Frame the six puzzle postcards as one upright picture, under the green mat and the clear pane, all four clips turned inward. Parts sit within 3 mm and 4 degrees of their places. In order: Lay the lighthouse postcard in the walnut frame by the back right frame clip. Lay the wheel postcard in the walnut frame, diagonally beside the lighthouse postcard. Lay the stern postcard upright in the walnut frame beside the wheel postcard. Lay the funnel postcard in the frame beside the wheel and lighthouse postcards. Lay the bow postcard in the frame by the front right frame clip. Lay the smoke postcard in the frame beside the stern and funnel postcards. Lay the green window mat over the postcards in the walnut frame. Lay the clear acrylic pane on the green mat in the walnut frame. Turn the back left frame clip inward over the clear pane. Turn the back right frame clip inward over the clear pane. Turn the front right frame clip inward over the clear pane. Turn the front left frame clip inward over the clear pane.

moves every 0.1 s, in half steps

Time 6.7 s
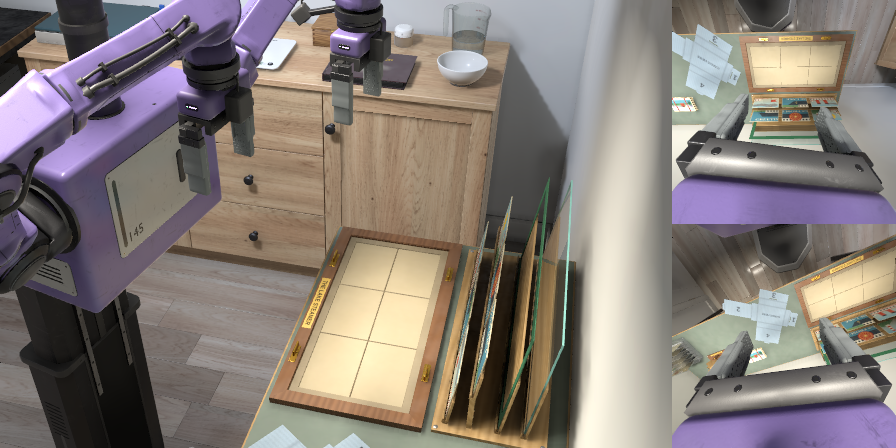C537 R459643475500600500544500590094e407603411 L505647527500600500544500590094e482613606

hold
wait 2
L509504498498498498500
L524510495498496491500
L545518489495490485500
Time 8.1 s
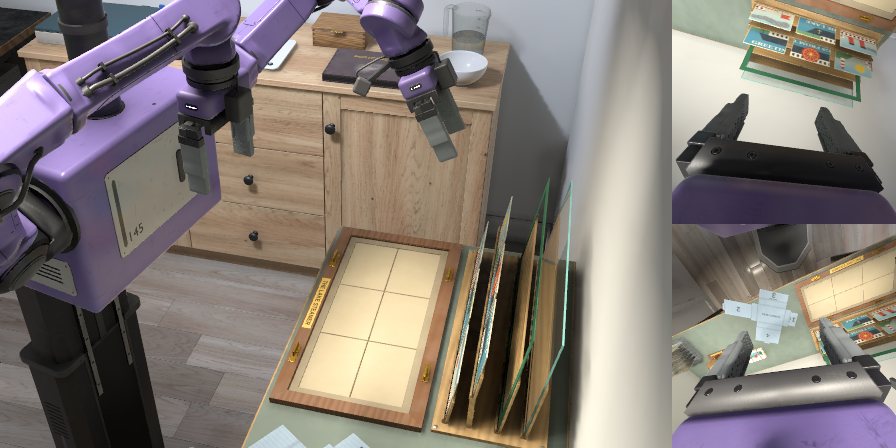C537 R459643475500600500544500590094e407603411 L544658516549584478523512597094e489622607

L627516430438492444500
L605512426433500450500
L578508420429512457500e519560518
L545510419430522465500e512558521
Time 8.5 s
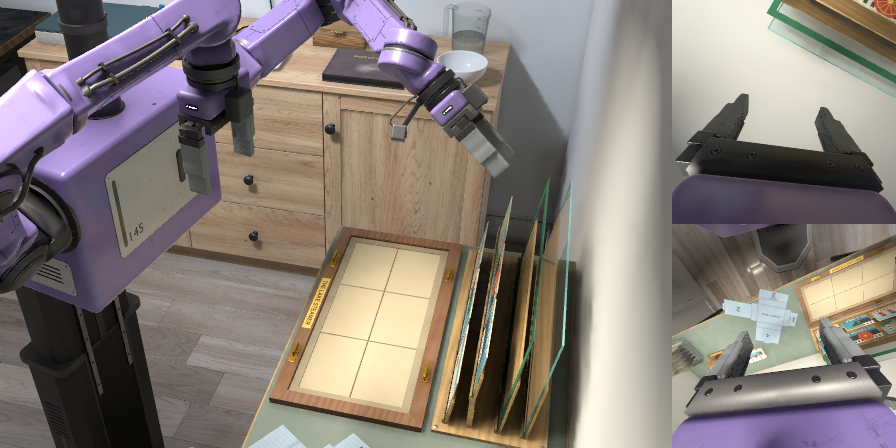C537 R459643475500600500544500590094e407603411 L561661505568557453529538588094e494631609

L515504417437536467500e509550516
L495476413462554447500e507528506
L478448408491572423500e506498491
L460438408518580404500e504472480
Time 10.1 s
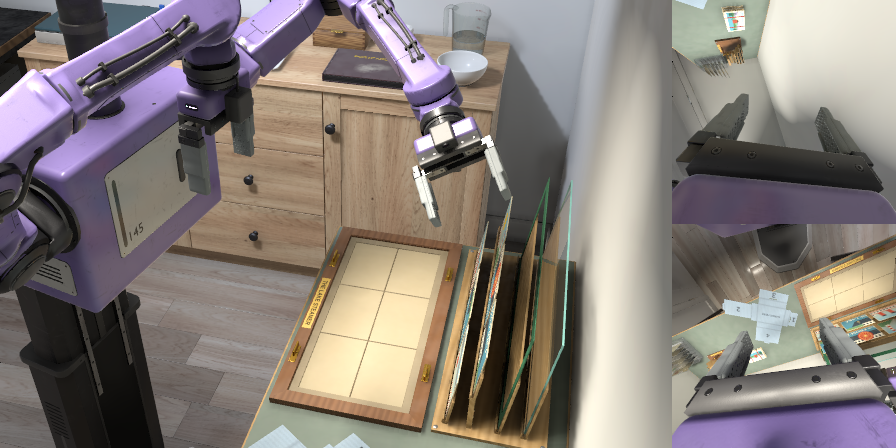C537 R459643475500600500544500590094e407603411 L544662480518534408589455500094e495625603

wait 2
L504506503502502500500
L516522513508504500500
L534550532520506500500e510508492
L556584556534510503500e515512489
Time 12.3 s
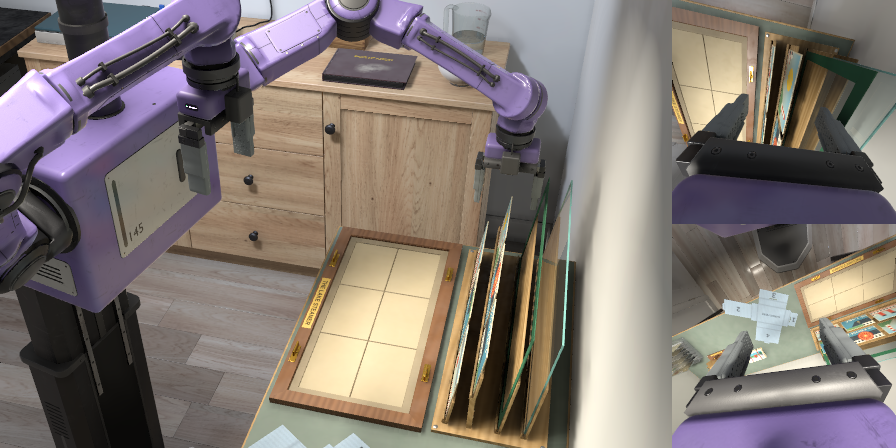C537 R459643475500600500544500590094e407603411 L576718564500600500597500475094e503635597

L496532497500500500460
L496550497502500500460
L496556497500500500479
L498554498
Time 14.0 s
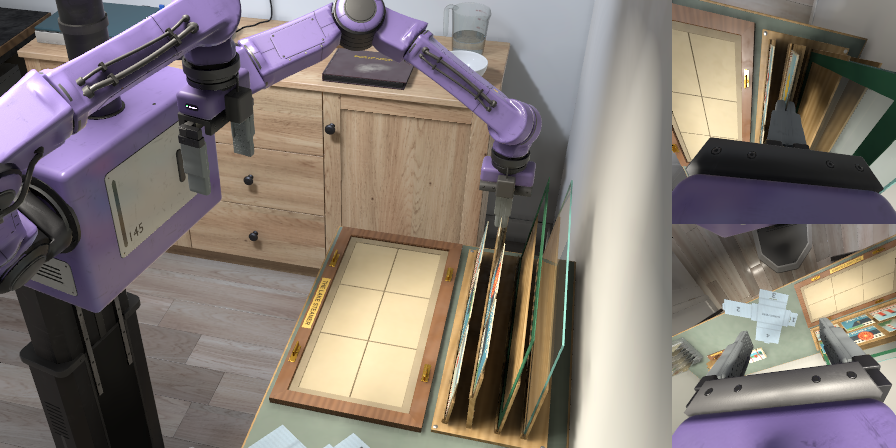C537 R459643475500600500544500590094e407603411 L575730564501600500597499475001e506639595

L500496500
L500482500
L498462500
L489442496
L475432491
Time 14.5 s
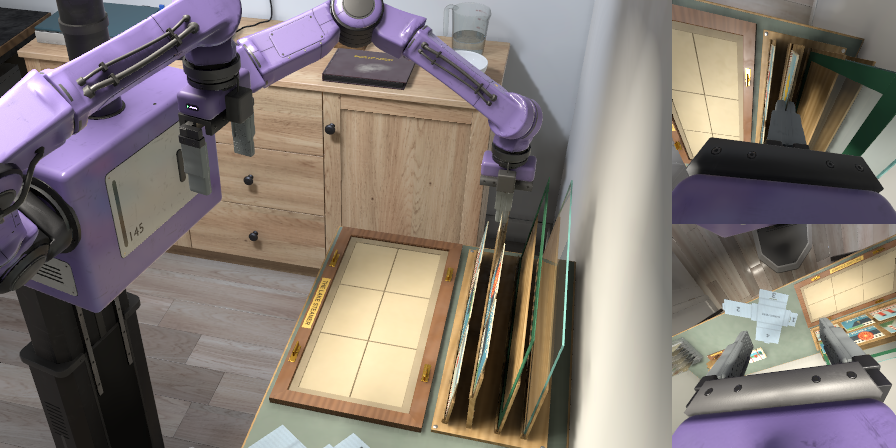C537 R459643475500600500544500590094e407603411 L575725563501600500597499475001e504637596

L444442483e466466538
L416462473500500502500e460472547
L388486457501500504500e460476545
L378502438501500506500e470476529
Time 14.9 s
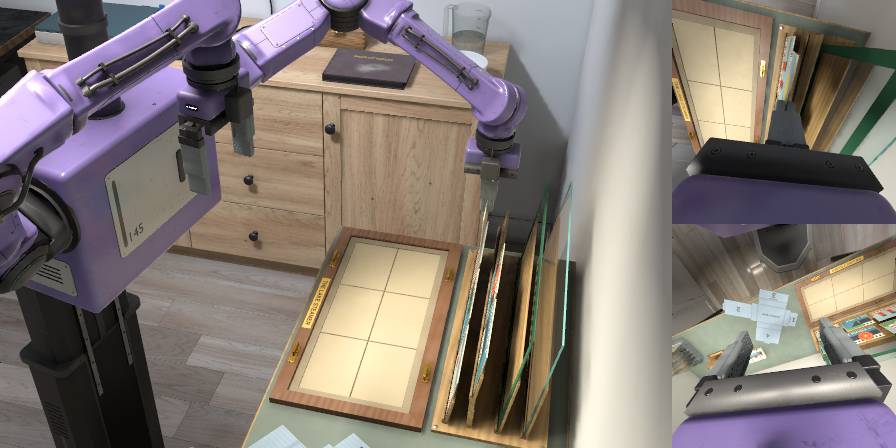C537 R459643475500600500544500590094e407603411 L564718560500600500597500475001e499632602

L380518418502500511500e491476496
L389532402503500515500e513478464
L400542392505500517500e530480435
L407548385504500519500e540486416
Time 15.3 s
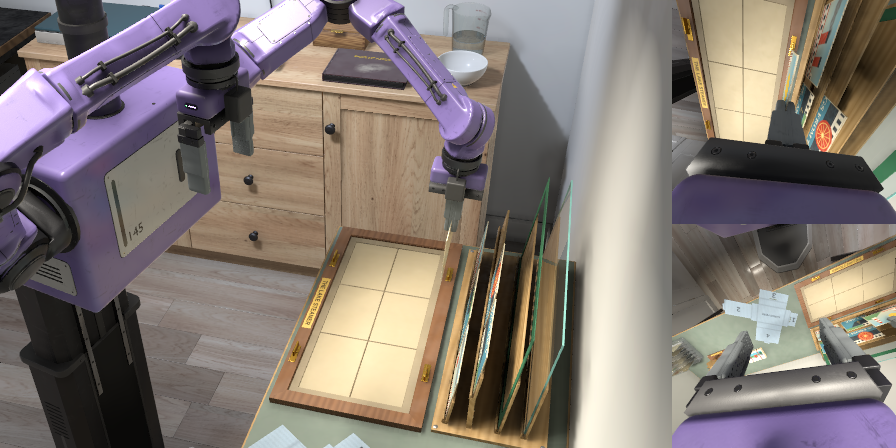C537 R459643475500600500544500590094e407603411 L547722546495600502597506475001e499628600

L409552384504500519500e544496405
L410552382504500519500e543502399
L410552382504500519500e542510394
L410552382504500519500e538518392
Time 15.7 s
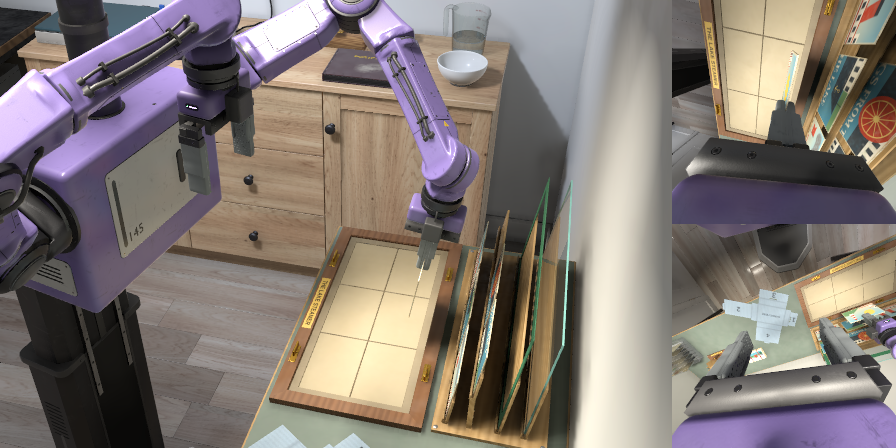C537 R459643475500600500544500590094e407603411 L533730529485599505596516475001e505627584

L410552380504500519500
L412552382502500519500
L416556391503500517500
L425562405501500515500
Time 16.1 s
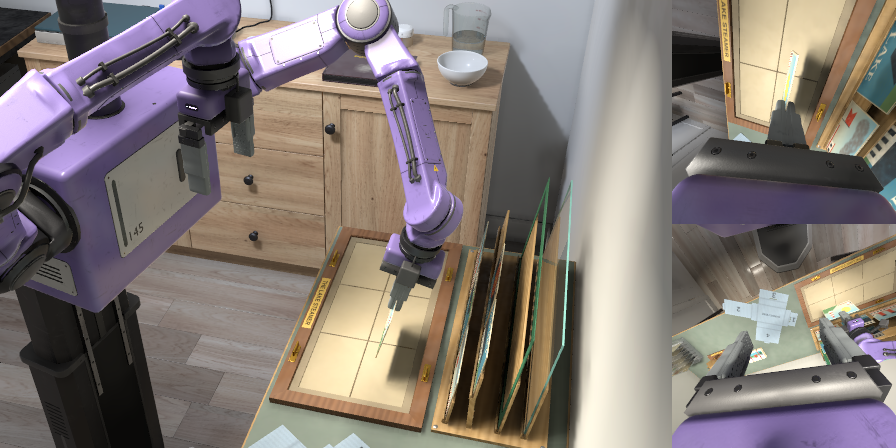C537 R459643475500600500544500590094e407603411 L520737511475597507594526476001e510631567

L442564433502500511500
L459560459
L477544481499498504500
L489526494
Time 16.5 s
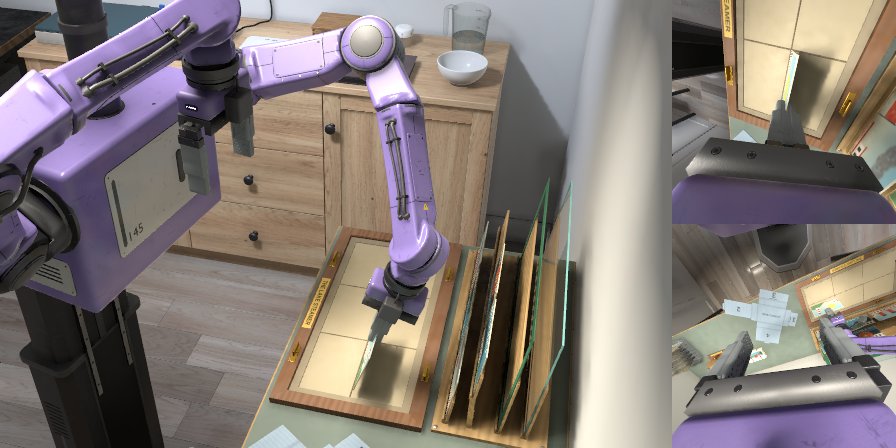C537 R459643475500600500544500590094e407603411 L512747502471595509592531476001e512637557

hold
hold
hold
hold
L498506500500502500500
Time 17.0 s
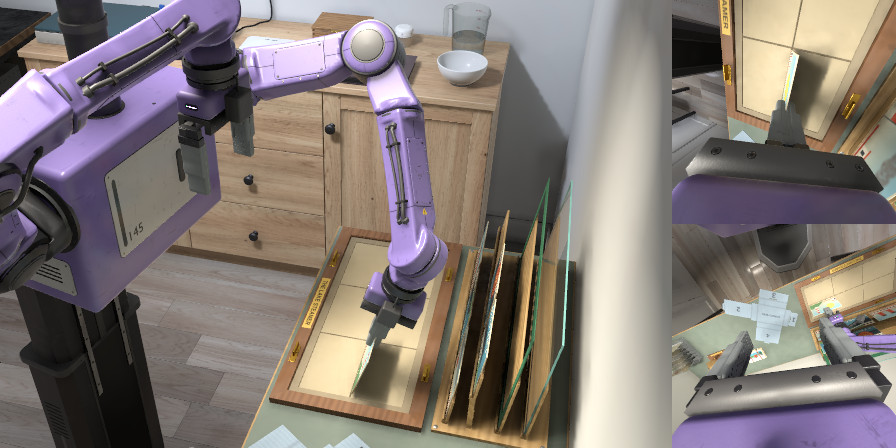C537 R459643475500600500544500590094e407603411 L512748502470595508592531477001e512638557

L498512502
L498514502
L498510500500500500535
L498504500e503510505
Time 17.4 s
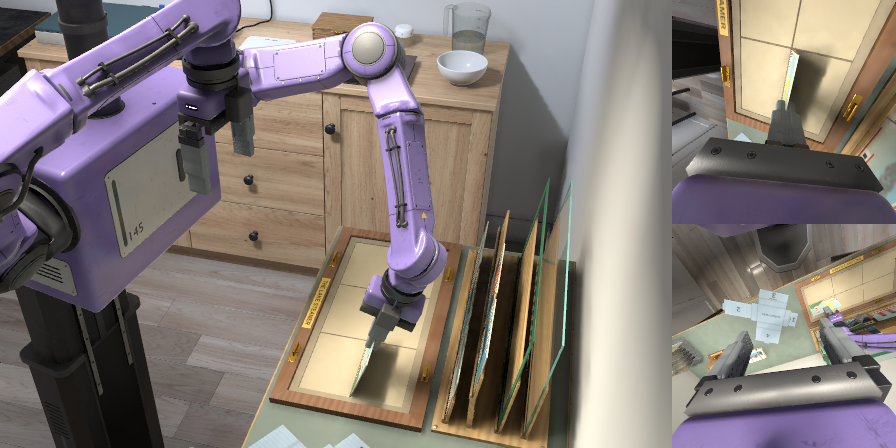C537 R459643475500600500544500590094e407603411 L512750502470595508592531476003e512639556

Le501504504
hold
L502500500
L511506498
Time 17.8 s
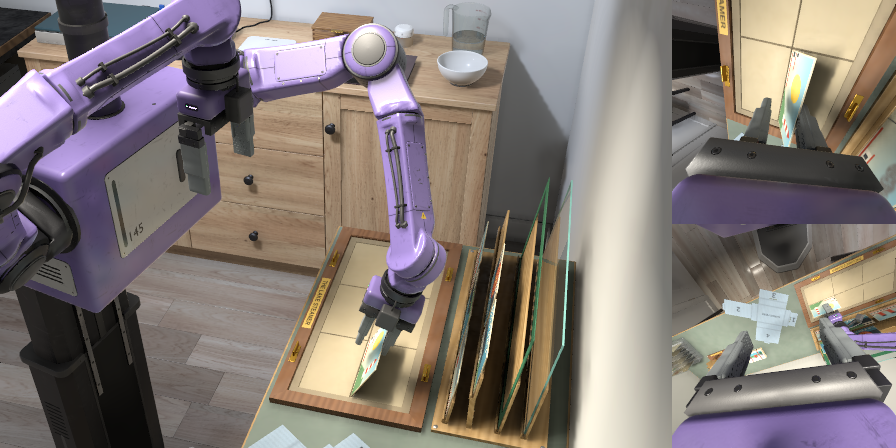C537 R459643475500600500544500590094e407603411 L511750502470595508592531476036e512640556

L524514495
L537528491
L546540487498500500500
L548550487
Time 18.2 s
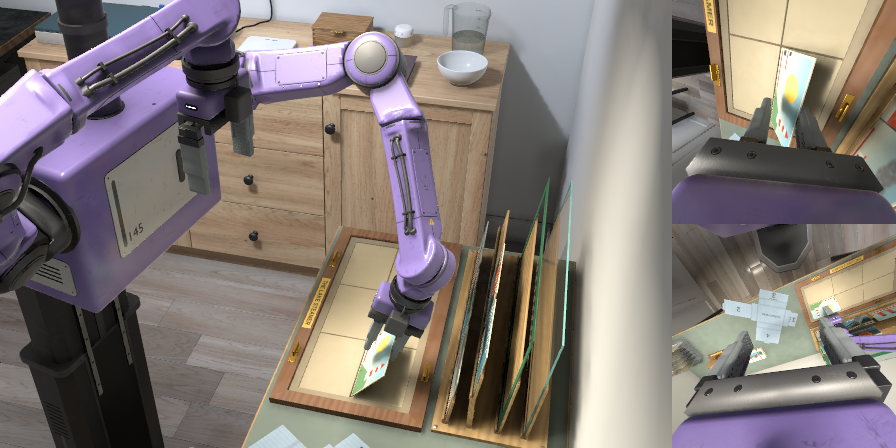C537 R459643475500600500544500590094e407603411 L516753501470595508592531476036e513644555

L543556488
L532552492
L522544494
L515528495
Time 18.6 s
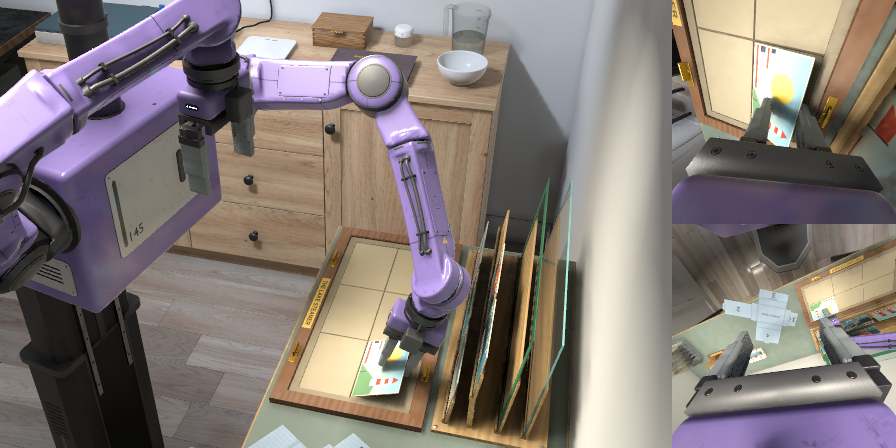C537 R459643475500600500544500590094e407603411 L522761499470595508592531476036e513652551

L515514495
L515504495
L515500497
hold
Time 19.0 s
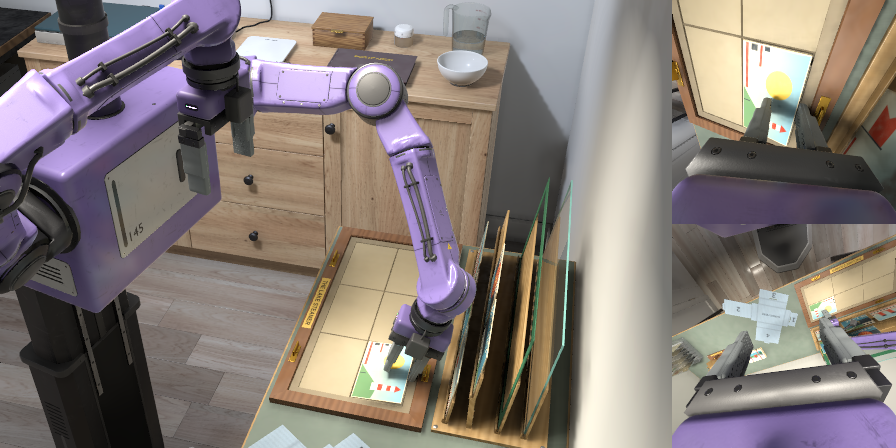C537 R459643475500600500544500590094e407603411 L524763499470595507592531476036e513654550

hold
hold
hold
L500484500
L500464502
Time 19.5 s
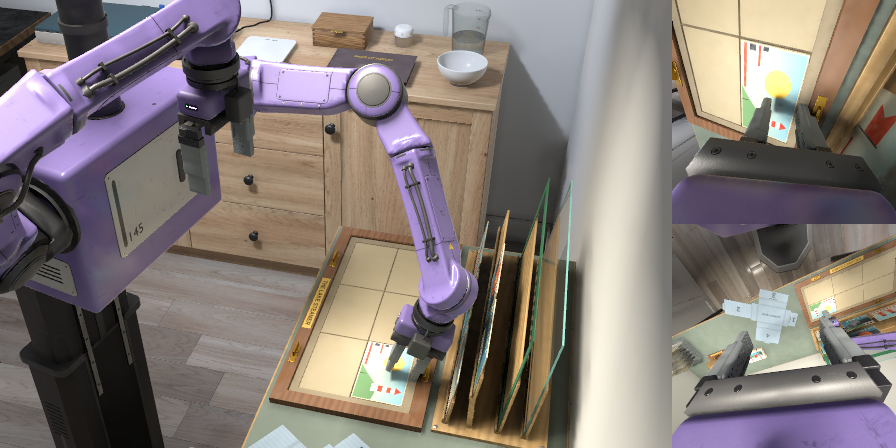C537 R459643475500600500544500590094e407603411 L525763499470595507592531476036e513654550

L505432507501500496500e500450522
L513408515499500494500e498434540
L535396530498500487500
L552394543497500485503
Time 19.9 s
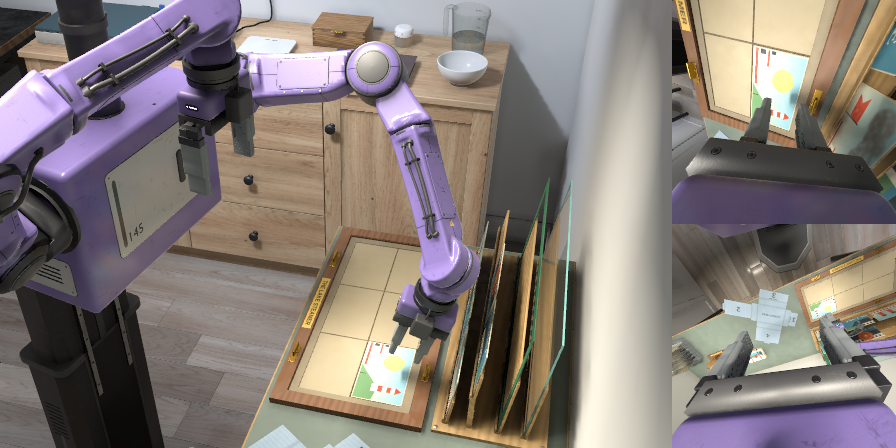C537 R459643475500600500544500590094e407603411 L527751500473596507593528476036e513645555

L568398555496500481500
L577402561494500478500
L583404564495502476500
L585406564495500474504e476450577
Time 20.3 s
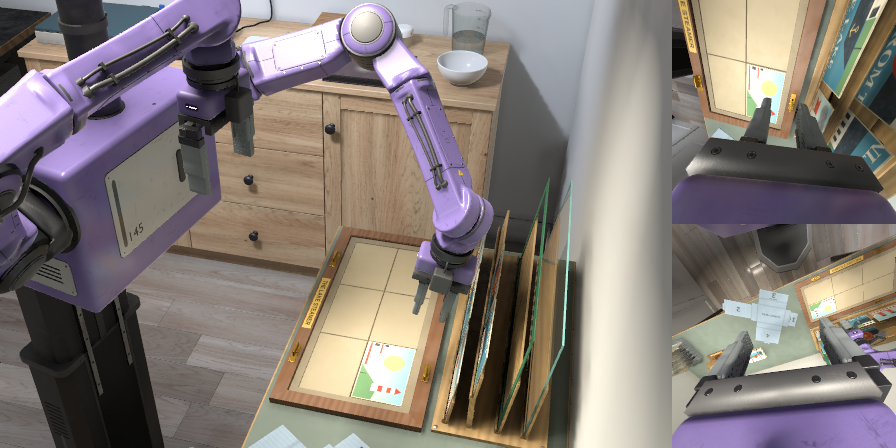C537 R459643475500600500544500590094e407603411 L538735509484599504595516475036e511633566

L587406565495500474500
L587412563495500476500
L596426558495500483500
L600450551497500487500
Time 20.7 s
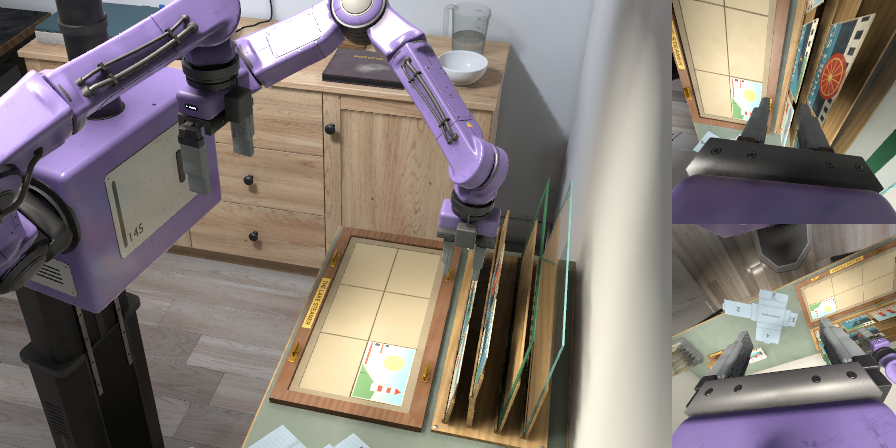C537 R459643475500600500544500590094e407603411 L552721519497600501597503475040e507628577

L592482541
L576512530
L549538518
L527552508
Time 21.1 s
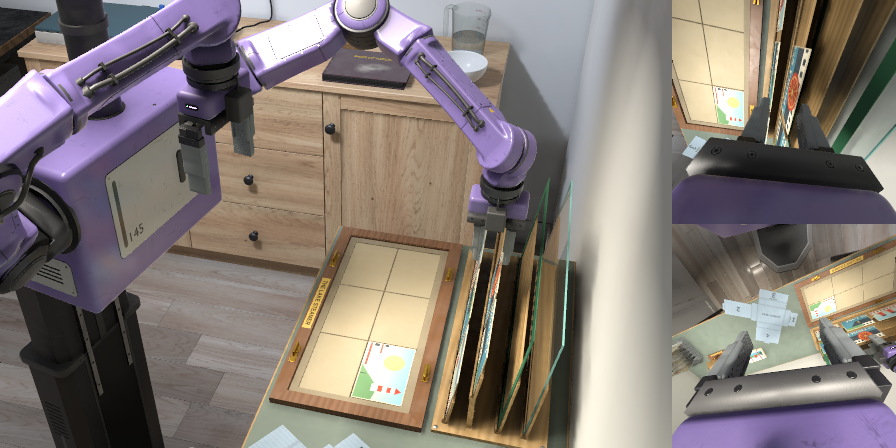C537 R459643475500600500544500590094e407603411 L564721525500600500597500475040e509631577

L510556502
L502552500
L500536500
hold
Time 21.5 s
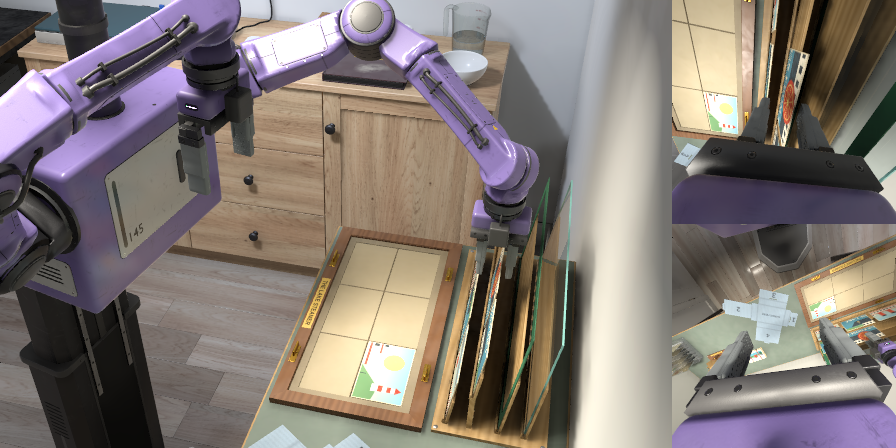C537 R459643475500600500544500590094e407603411 L566729525500600500597500475040e510635575

hold
hold
hold
L498500502500500500484
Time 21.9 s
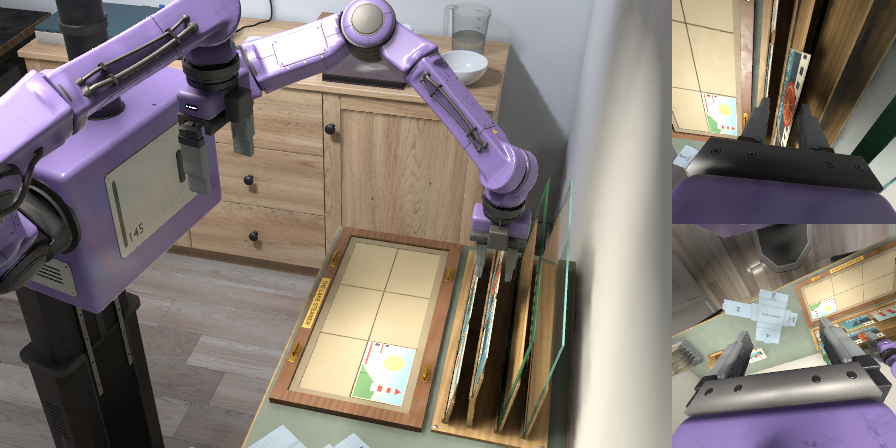C537 R459643475500600500544500590094e407603411 L566730525500600500597500475037e511636575

L497500504500500500460
hold
hold
L500500502
L500498502
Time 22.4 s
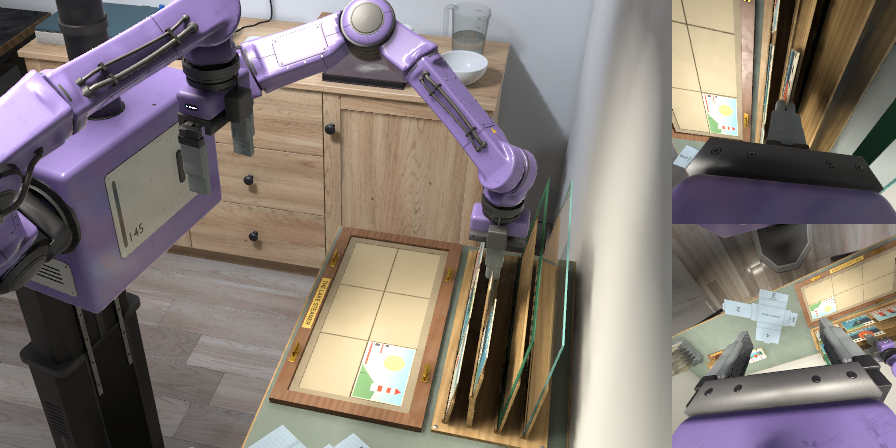C537 R459643475500600500544500590094e407603411 L565730525500600500597500475001e510635575

L500484502e498496508
L498466502e493486513
L492446500e488476518
L481436504e483466525
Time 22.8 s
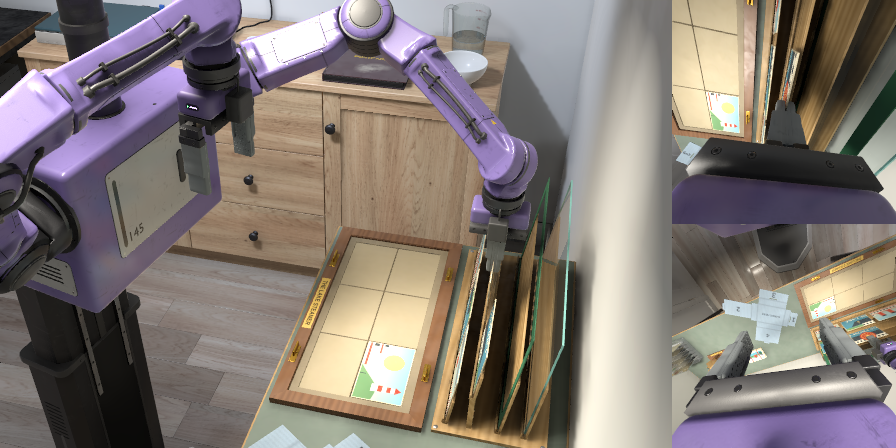C537 R459643475500600500544500590094e407603411 L565725526500600500597500475001e510634577

L457442510e476460538
L431458517e469460551
L403482525502500502500e465464562
L383500531503500507500
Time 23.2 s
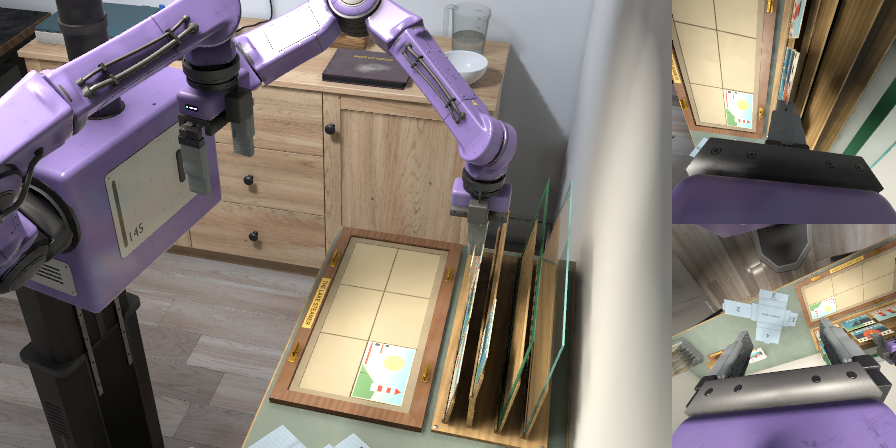C537 R459643475500600500544500590094e407603411 L555718528500600500597500475001e505628584

L370522535504500511500
L368538534505500517500
L368552534506500522500e484504540
L371558533505500524500
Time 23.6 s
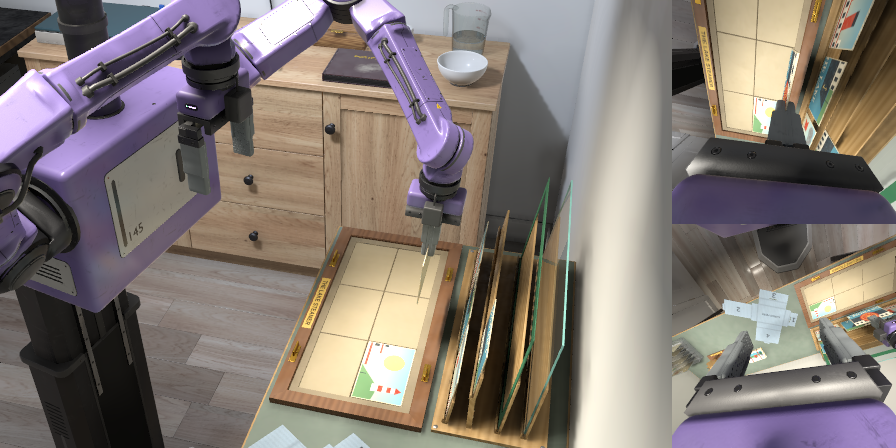C537 R459643475500600500544500590094e407603411 L535724534492600502596508475001e501625592

L371562533505500524500
L371562533505500524500
L370562535507500524500e501518516
L373562533507500524500e505522513
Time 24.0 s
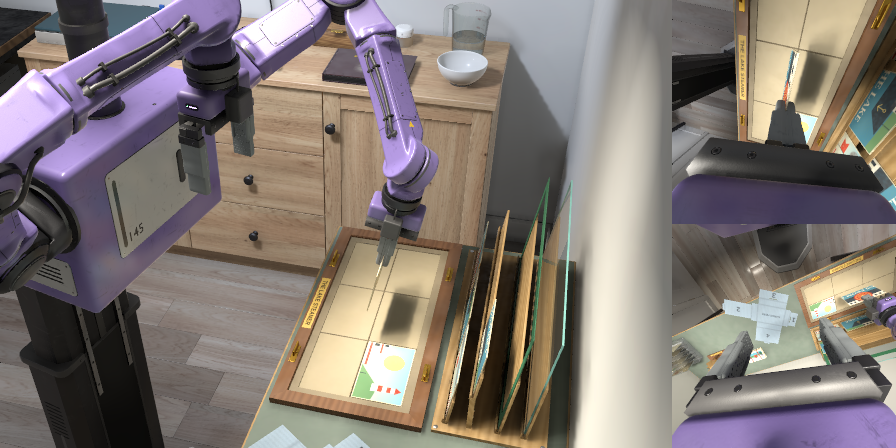C537 R459643475500600500544500590094e407603411 L515734539480598506595521475001e500627596

L386566530506500522500
L403568525505500517500
L431566519503500513500
L454558513
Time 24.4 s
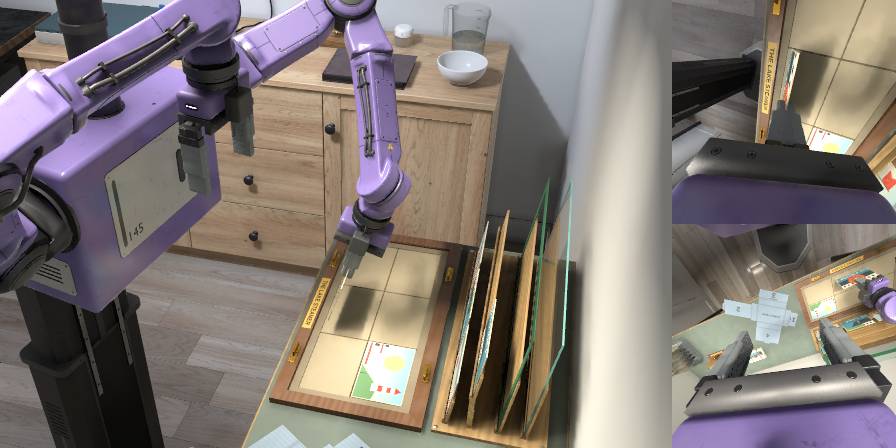C537 R459643475500600500544500590094e407603411 L500744543471595508592530476001e502631596

L478538506
L491520502
hold
hold
hold
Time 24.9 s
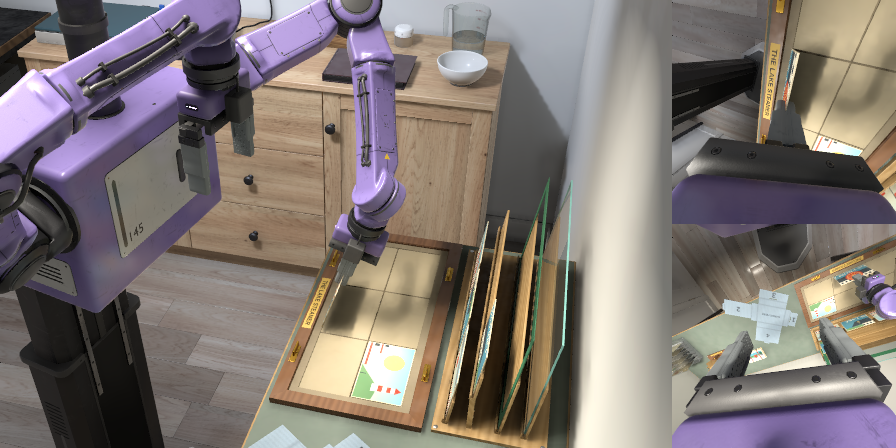C537 R459643475500600500544500590094e407603411 L498748543470595508592531476001e504633594

L498508498498500500500
L497514495
L497516495
L496510497500500500535
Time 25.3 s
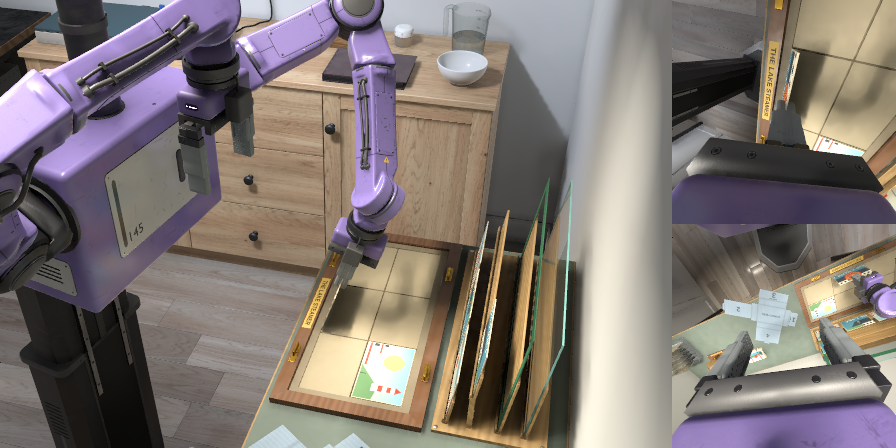C537 R459643475500600500544500590094e407603411 L498750543470595508592531476001e505634594

hold
hold
L500500500
L502502500
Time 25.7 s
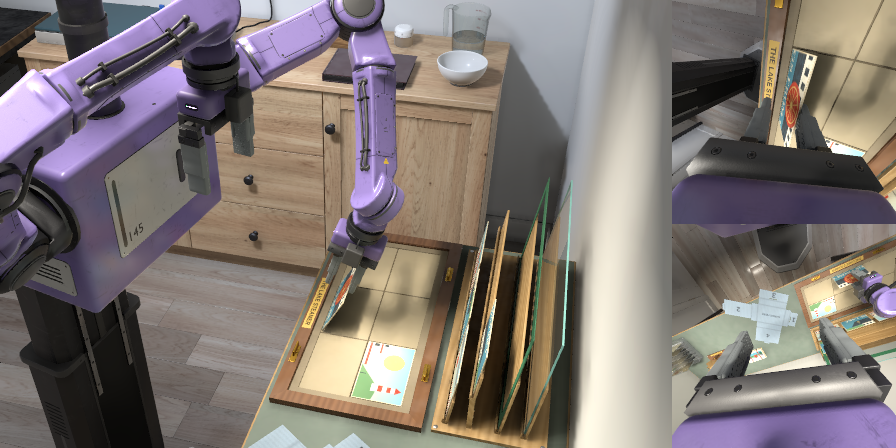C537 R459643475500600500544500590094e407603411 L498750543470595508592531476036e505634593

L511506496
L522514494
L537528489e515526487
L548540487
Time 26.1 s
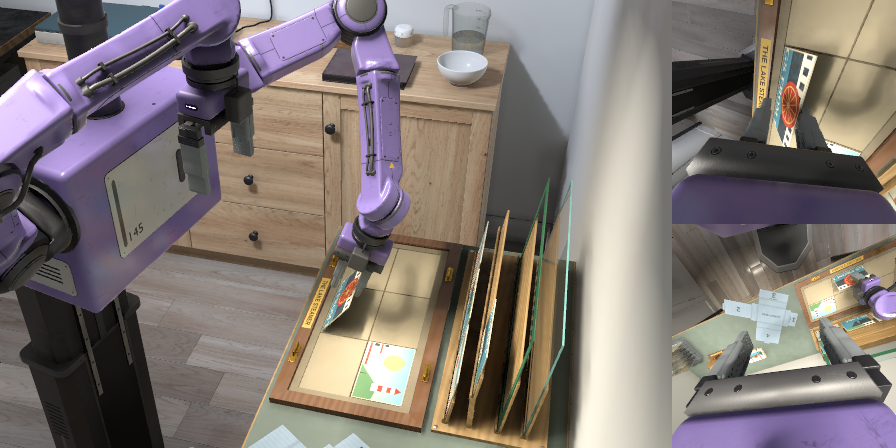C537 R459643475500600500544500590094e407603411 L501752542470595508592531476036e506636592

L548550487
L543554488
L530552492498500500500
L522544494
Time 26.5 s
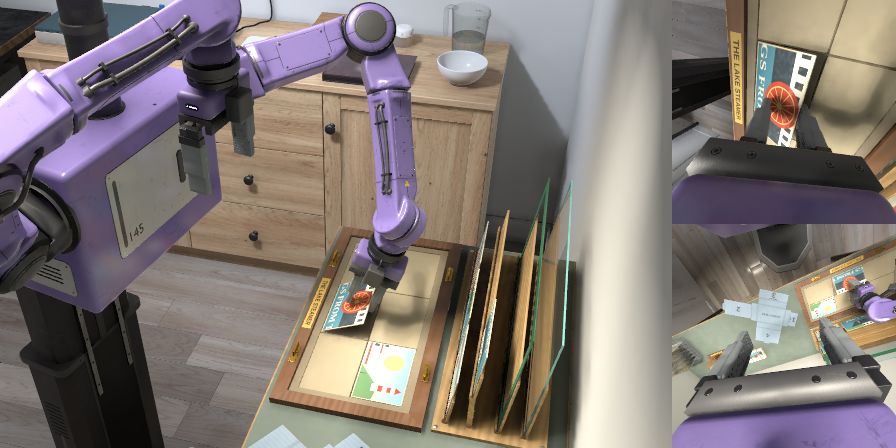C537 R459643475500600500544500590094e407603411 L508761540470595508592531476036e510642587

L517528495
L515514495
L515504497
L513500497
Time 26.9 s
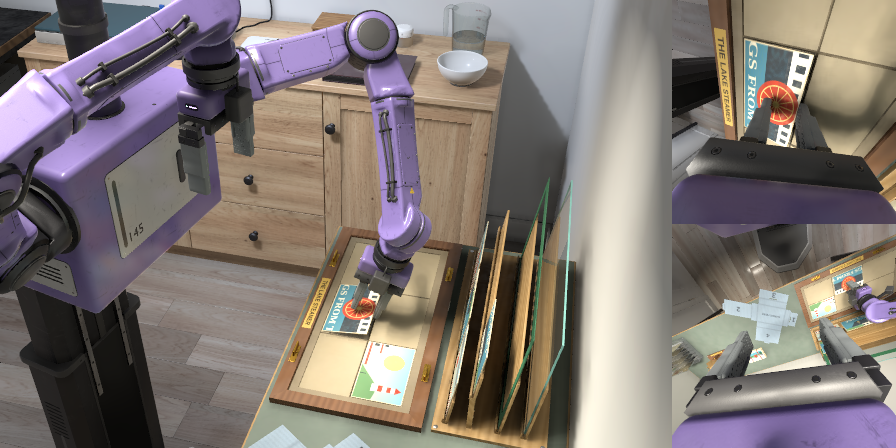C537 R459643475500600500544500590094e407603411 L510763539470595507592531476036e511645585

L511500498
hold
hold
hold
hold
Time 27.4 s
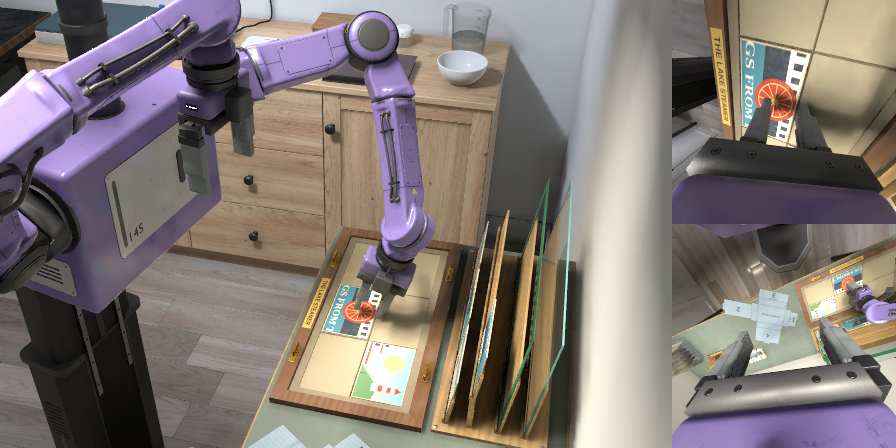C537 R459643475500600500544500590094e407603411 L511763539470595507592531476036e511645585

L500482500
L501462496
L509432487500500498500e486462520
L519410475499500494500
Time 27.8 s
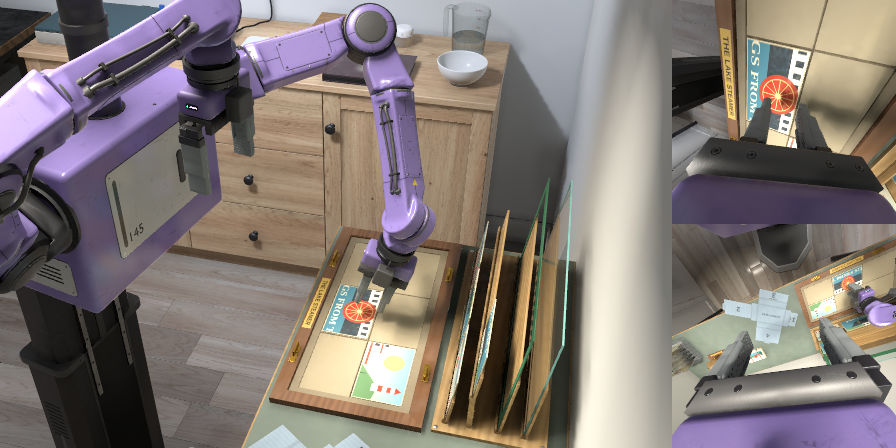C537 R459643475500600500544500590094e407603411 L512757538471595507592530476036e510642586

L540402453498500489500
L559404432497500485500
L572414417497500483500
L578420408495500483503e502468449
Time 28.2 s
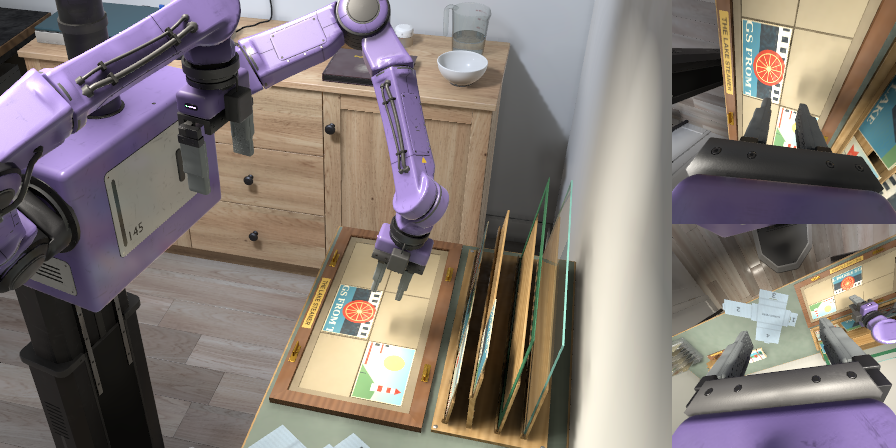C537 R459643475500600500544500590094e407603411 L520743528478597506594522475036e508634585

L581422404496500481500e503472447
L581424404494500480500
L582424407494500480500
L581424404494500480500
